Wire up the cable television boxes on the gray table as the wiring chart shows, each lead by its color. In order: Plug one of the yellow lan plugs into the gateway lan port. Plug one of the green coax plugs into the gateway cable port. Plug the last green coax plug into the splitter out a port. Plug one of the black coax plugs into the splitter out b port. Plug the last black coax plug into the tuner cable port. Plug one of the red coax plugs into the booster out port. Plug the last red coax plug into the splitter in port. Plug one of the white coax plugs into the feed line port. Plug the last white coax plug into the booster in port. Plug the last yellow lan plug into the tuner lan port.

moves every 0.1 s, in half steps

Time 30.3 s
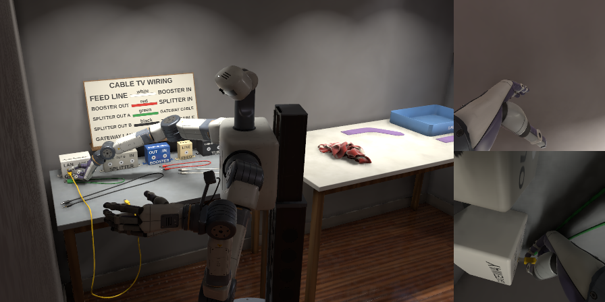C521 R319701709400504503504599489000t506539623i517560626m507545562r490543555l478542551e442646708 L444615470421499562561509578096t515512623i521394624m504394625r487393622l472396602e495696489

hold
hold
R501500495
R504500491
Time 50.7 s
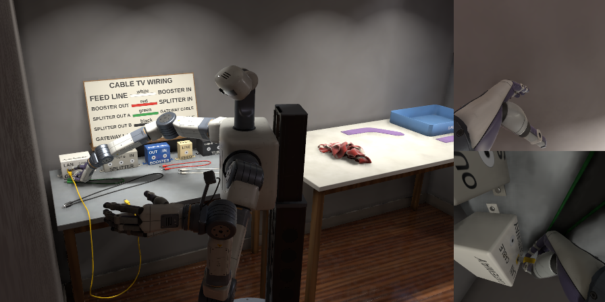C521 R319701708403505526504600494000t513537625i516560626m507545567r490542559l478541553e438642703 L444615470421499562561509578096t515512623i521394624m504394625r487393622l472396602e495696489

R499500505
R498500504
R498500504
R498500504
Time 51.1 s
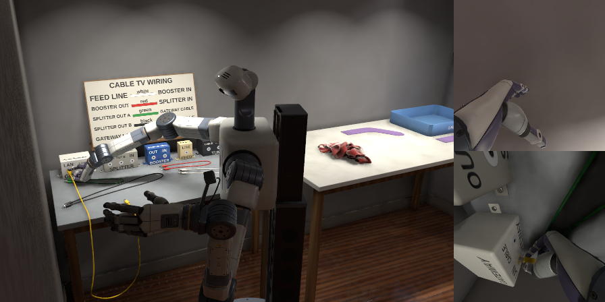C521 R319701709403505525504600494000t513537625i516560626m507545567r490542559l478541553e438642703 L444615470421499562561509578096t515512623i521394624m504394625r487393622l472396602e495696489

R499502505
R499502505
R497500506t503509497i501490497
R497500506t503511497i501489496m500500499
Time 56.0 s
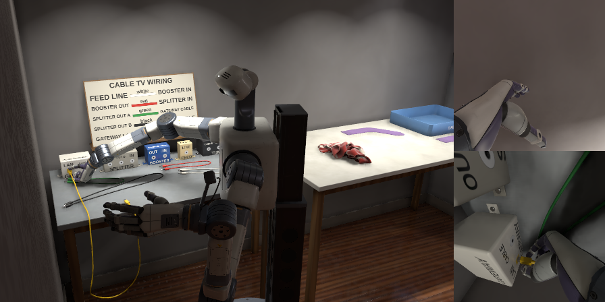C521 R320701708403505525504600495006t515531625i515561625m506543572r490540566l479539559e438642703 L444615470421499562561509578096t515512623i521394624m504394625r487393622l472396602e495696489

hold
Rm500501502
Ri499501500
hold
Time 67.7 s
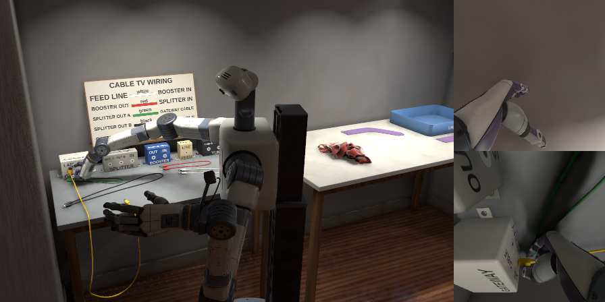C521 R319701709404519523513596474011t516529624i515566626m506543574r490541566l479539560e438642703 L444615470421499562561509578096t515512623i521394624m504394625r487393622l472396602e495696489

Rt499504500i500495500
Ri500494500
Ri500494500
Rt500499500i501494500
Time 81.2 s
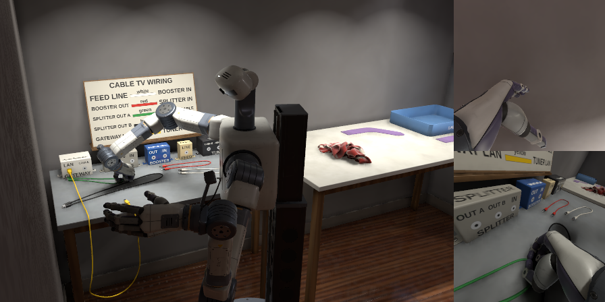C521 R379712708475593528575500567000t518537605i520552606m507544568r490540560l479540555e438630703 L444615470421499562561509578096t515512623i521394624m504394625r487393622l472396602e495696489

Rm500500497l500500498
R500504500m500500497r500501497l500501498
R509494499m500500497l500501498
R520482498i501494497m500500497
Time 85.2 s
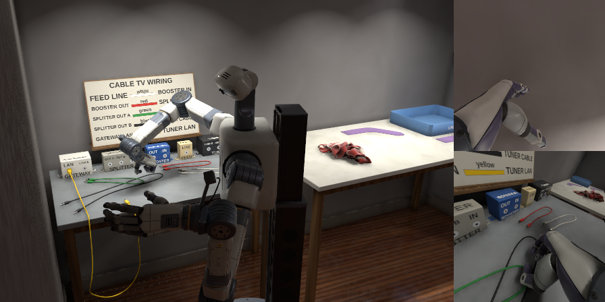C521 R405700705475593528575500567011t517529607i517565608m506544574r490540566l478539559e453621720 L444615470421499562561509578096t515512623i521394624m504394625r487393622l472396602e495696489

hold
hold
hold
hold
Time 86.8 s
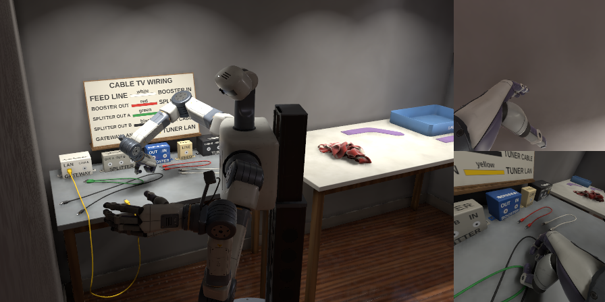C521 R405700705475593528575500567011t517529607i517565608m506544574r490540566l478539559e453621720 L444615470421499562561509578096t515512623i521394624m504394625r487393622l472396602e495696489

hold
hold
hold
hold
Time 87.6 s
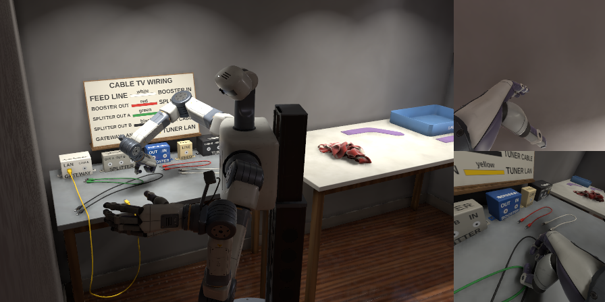C521 R405700705475593528575500567011t517529607i517565608m506544574r490540566l478539559e453621720 L444615470421499562561509578096t515512623i521394624m504394625r487393622l472396602e495696489

hold
hold
hold
hold
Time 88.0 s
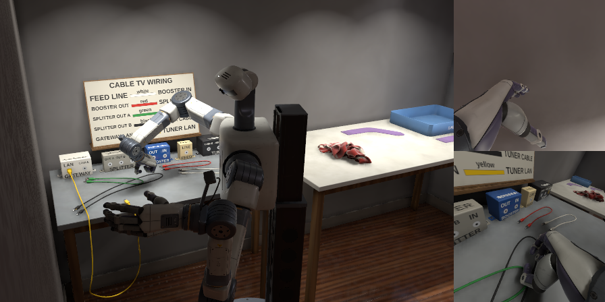C521 R405700705475593528575500567011t517529607i517565608m506544574r490540566l478539559e453621720 L444615470421499562561509578096t515512623i521394624m504394625r487393622l472396602e495696489

hold
hold
hold
hold
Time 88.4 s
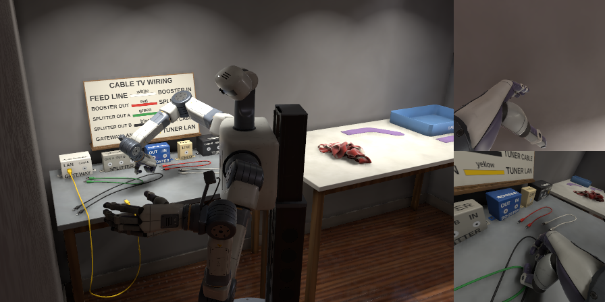C521 R405700705475593528575500567011t517529607i517565608m506544574r490540566l478539559e453621720 L444615470421499562561509578096t515512623i521394624m504394625r487393622l472396602e495696489

hold
hold
hold
hold
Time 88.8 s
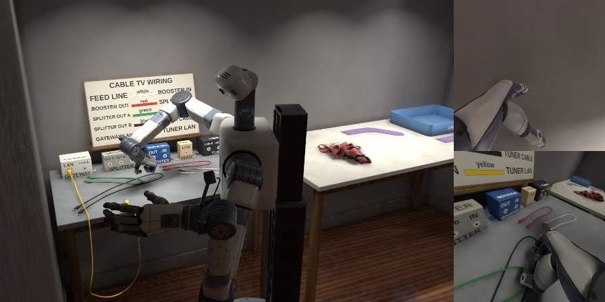C521 R405700705475593528575500567011t517529607i517565608m506544574r490540566l478539559e453621720 L444615470421499562561509578096t515512623i521394624m504394625r487393622l472396602e495696489

hold
hold
hold
hold
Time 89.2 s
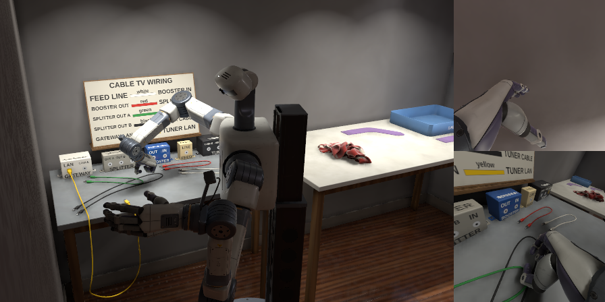C521 R405700705475593528575500567011t517529607i517565608m506544574r490540566l478539559e453621720 L444615470421499562561509578096t515512623i521394624m504394625r487393622l472396602e495696489

hold
hold
hold
hold
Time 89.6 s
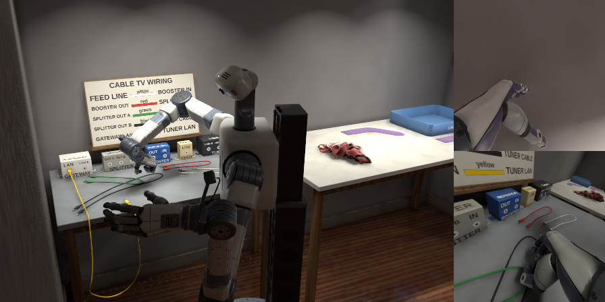C521 R405700705475593528575500567011t517529607i517565608m506544574r490540566l478539559e453621720 L444615470421499562561509578096t515512623i521394624m504394625r487393622l472396602e495696489

hold
hold
hold
hold
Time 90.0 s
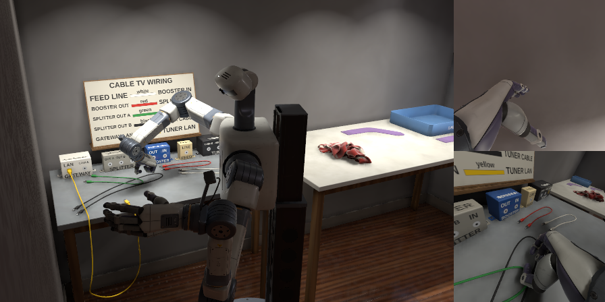C521 R405700705475593528575500567011t517529607i517565608m506544574r490540566l478539559e453621720 L444615470421499562561509578096t515512623i521394624m504394625r487393622l472396602e495696489

hold
hold
hold
hold
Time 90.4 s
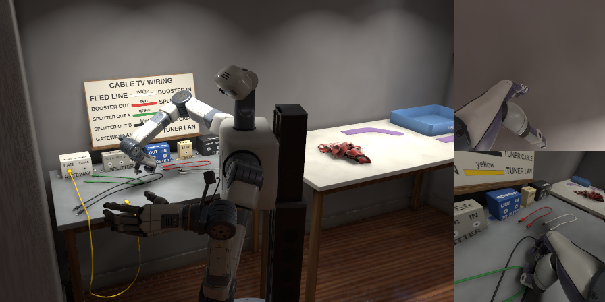C521 R405700705475593528575500567011t517529607i517565608m506544574r490540566l478539559e453621720 L444615470421499562561509578096t515512623i521394624m504394625r487393622l472396602e495696489

hold
hold
hold
hold
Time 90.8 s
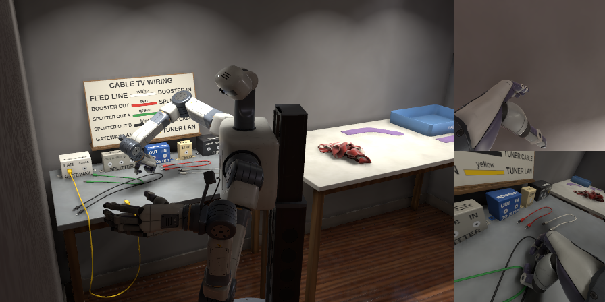C521 R405700705475593528575500567011t517529607i517565608m506544574r490540566l478539559e453621720 L444615470421499562561509578096t515512623i521394624m504394625r487393622l472396602e495696489

hold
hold
hold
hold
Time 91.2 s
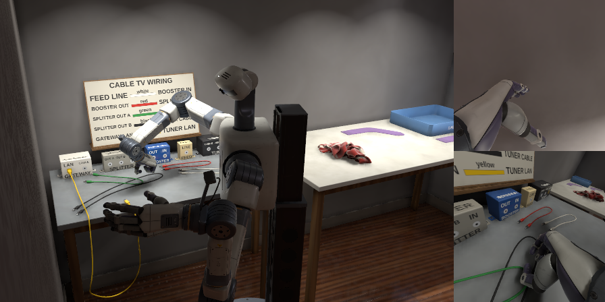C521 R405700705475593528575500567011t517529607i517565608m506544574r490540566l478539559e453621720 L444615470421499562561509578096t515512623i521394624m504394625r487393622l472396602e495696489

hold
hold
R500488500t500499500i500501500
R500478500
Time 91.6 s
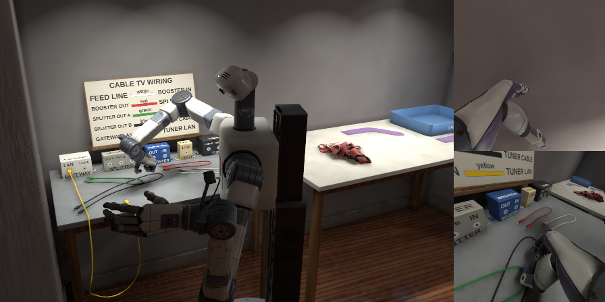C521 R405698705475593528575500567011t517528607i517566608m506544574r490540566l478539559e453621720 L444615470421499562561509578096t515512623i521394624m504394625r487393622l472396602e495696489

R500474500
R500480500
R500490500
hold
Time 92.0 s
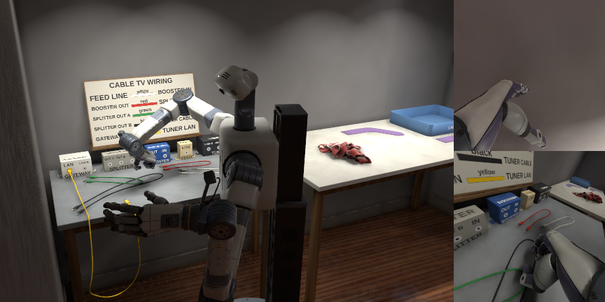C521 R405695705475593528575500567012t517528607i517566608m506544574r490540566l478539559e454619720 L444615470421499562561509578096t515512623i521394624m504394625r487393622l472396602e495696489

hold
B500500505
B500500519
B500500536
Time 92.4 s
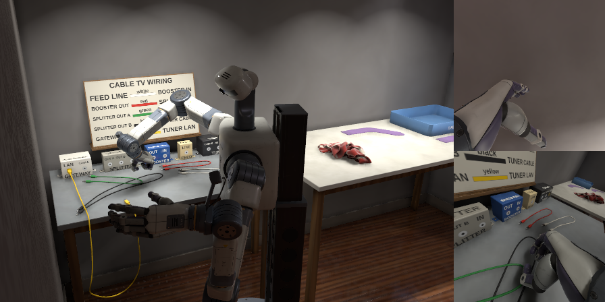C521 R401695700474593527572500569012t517528607i517566608m506544574r490540566l478539559e452619719 L449614468419499559558509581096t515512623i521394624m504394625r487393622l472396602e497696489

B500500549
B500500550
B500500541
B500500524
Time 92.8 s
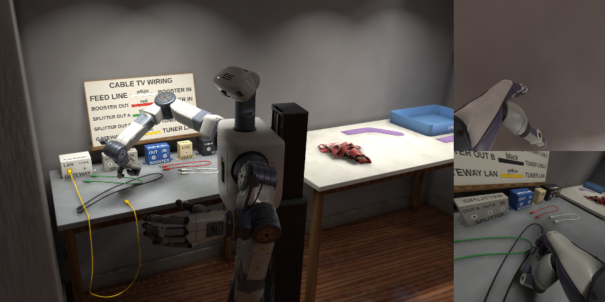C521 R389695681471593523562500579012t517528607i517566608m506544574r490540566l478539559e436619706 L468615457412499547547509588096t515512623i521394624m504394625r487393622l472396602e514696485

hold
hold
hold
hold
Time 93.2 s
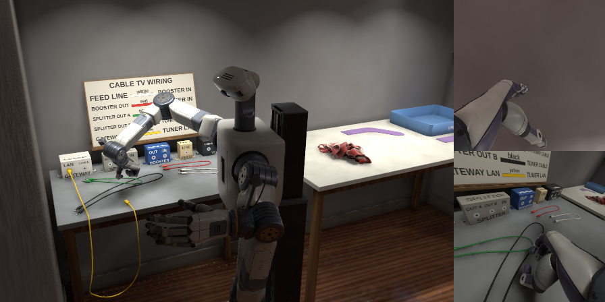C521 R388695681470593523562500579012t517528607i517566608m506544574r490540566l478539559e435619705 L468614458412499547547509588096t515512623i521394624m504394625r487393622l472396602e515696485

hold
R498500501t500499500i500501500
R486502508500498500500t500497500i500503500
R470504515501492502500
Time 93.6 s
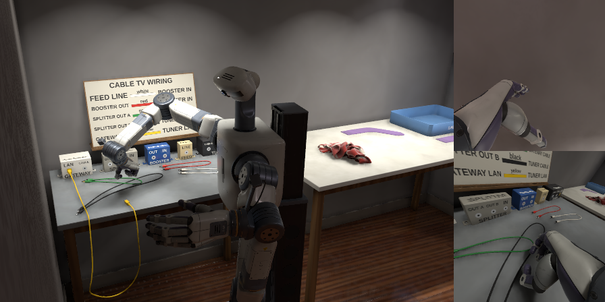C521 R387695682470593523561500579015t517526607i517568608m506544574r490540566l478539559e435619705 L468615457412499547547509588096t515512623i521394624m504394625r487393622l472396602e515696485

R446508526501480502500
R426510536502468503500
R408512544501458506500e507516512
R396514548502452508500e511530519
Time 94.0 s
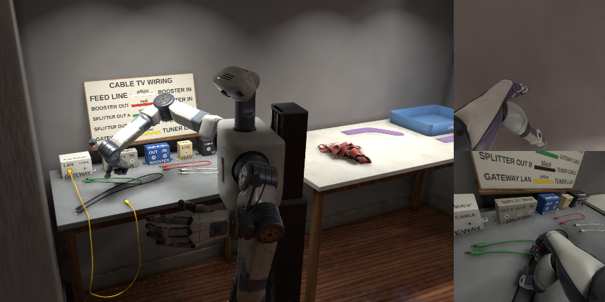C521 R370697690463592515540501592016t517525607i517569608m506544574r490540566l478539559e435621706 L468615457412499547547509588096t515512623i521394624m504394625r487393622l472396602e515696485

R397516550502450508500e511534519
R402518547502450508500
R418520538502458508500
R434522529503466505500
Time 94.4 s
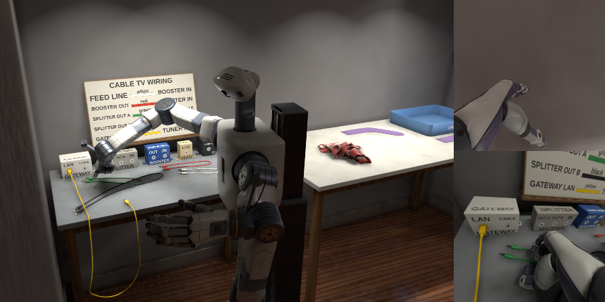C521 R352701698457590505512501599016t517525607i517569608m506544574r490540566l478539559e436626708 L468614457412499547547509588096t515512623i521394624m504394625r487393622l472396602e515696485

R454520517502478503500
R470516508500486504500
R486510504
hold
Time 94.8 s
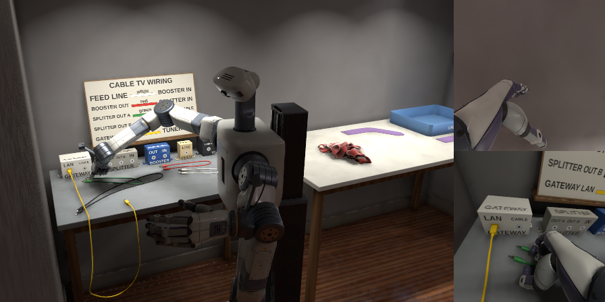C521 R345704700455589500500500600016t517525607i517569608m506544574r490540566l478539559e435628708 L468615457412499547547509588096t515512623i521394624m504394625r487393622l472396602e515696485

hold
hold
hold
hold
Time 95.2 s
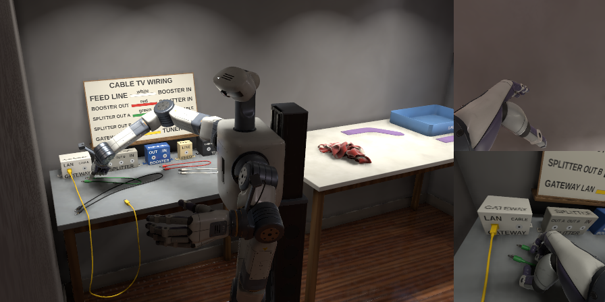C521 R345704700454589500500500600016t517525607i517569608m506544574r490540566l478539559e435629708 L468615457412499547547509588096t515512623i521394624m504394625r487393622l472396602e515696485

hold
hold
hold
hold
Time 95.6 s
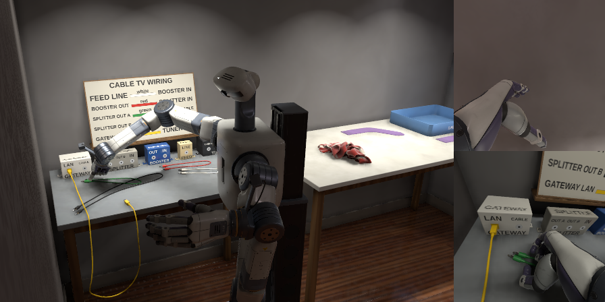C521 R345704700454589500500500600016t517525607i517569608m506544574r490540566l478539559e435629708 L468615457412499547547509588096t515512623i521394624m504394625r487393622l472396602e515696485

hold
hold
hold
hold
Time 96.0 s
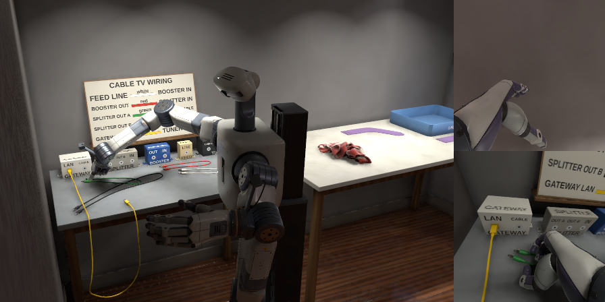C521 R345704700454589500500500600016t517525607i517569608m506544574r490540566l478539559e435629708 L468615457412499547547509588096t515512623i521394624m504394625r487393622l472396602e515696485

hold
hold
hold
hold
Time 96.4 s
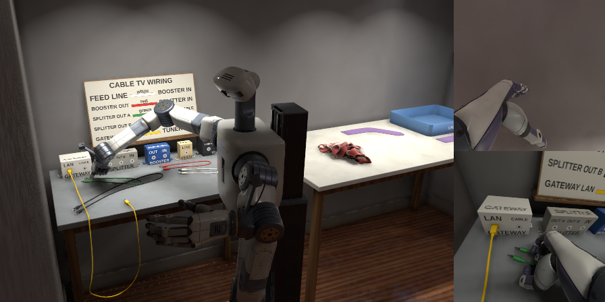C521 R345704700454589500500500600016t517525607i517569608m506544574r490540566l478539559e435629708 L468615457412499547547509588096t515512623i521394624m504394625r487393622l472396602e515696485

hold
hold
hold
hold
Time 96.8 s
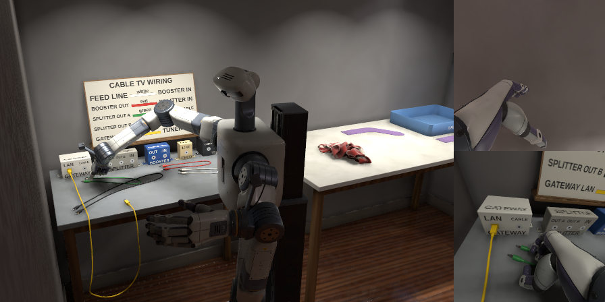C521 R345704700454589500500500600016t517525607i517569608m506544574r490540566l478539559e435629708 L468615457412499547547509588096t515512623i521394624m504394625r487393622l472396602e515696485

hold
hold
hold
hold
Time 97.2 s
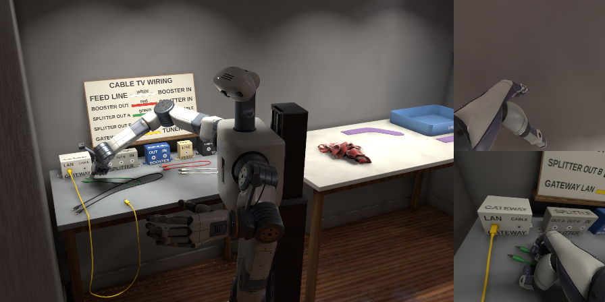C521 R345704700454589500500500600016t517525607i517569608m506544574r490540566l478539559e435629708 L468615457412499547547509588096t515512623i521394624m504394625r487393622l472396602e515696485

hold
hold
hold
hold
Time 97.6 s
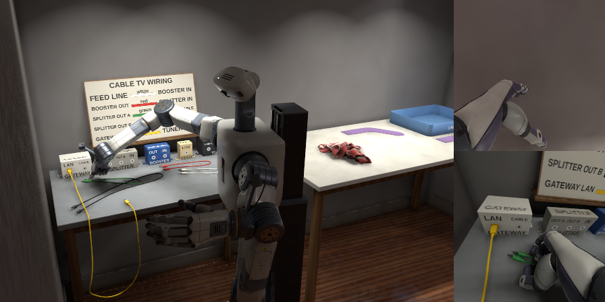C521 R345704700454589500500500600016t517525607i517569608m506544574r490540566l478539559e435629708 L468615457412499547547509588096t515512623i521394624m504394625r487393622l472396602e515696485

hold
R498498497t499496500i499503500
R493496492t498488505i498514507
R490494490499498498500t498484512i498517516
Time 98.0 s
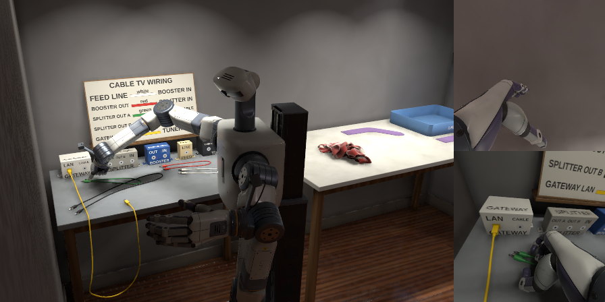C521 R345704699454589500500500600027t516518610i516577612m506544574r490540566l478539559e435628707 L468614457412499547547509588096t515512623i521394624m504394625r487393622l472396602e515696485

R489494488497498499500t499484516
R487492485496498500500i500506508
R485492481493498500500i500503502
R483498482490496499500
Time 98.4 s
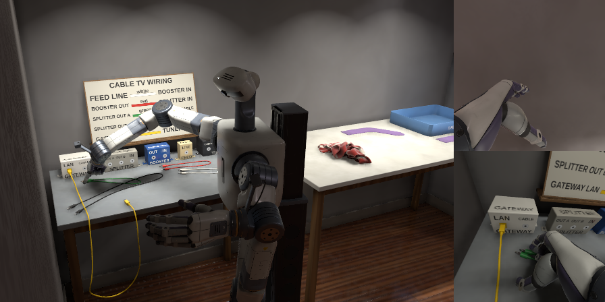C521 R342702695455589495498504600046t516505624i515589624m506544574r490540566l478539559e433628705 L468615457412499547547509588096t515512623i521394624m504394625r487393622l472396602e515696485

R484504484488496500500t500499500
R490510490
R496516493497498499500
R498516497
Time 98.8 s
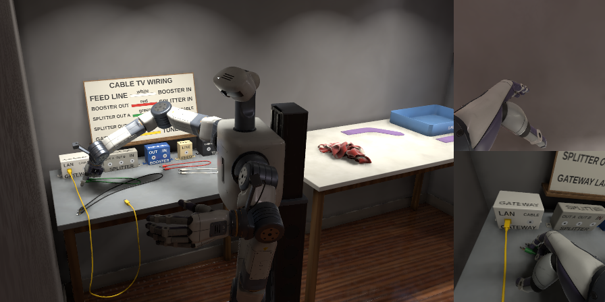C521 R340705693455589491496509600047t516504624i515589624m506544574r490540566l478539559e432629704 L468615457412499547547509588096t515512623i521394624m504394625r487393622l472396602e515696485

R499512498
R500510500
R499510498
R502506492500494500500
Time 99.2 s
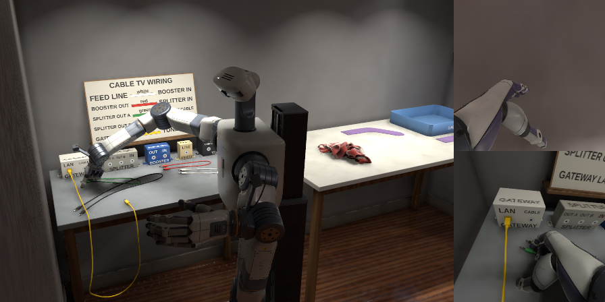C521 R340707693455589491496509600048t516504624i515590624m506544574r490540566l478539559e432630703 L468615457412499547547509588096t515512623i521394624m504394625r487393622l472396602e515696485

R505500485500488500500
R507498484500486500500
R507500484498484501500
R506500487500484500500
